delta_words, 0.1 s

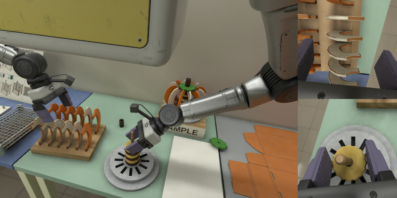R -35 453 448, -76 64 -9, -12 0 99, 52. L -308 381 520, 33 94 -9, -26 0 -97, 94. Base. Camera 577, 3 52 86, 100 -6 0

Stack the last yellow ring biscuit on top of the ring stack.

R right 0 open 13 L right 0 B500500500
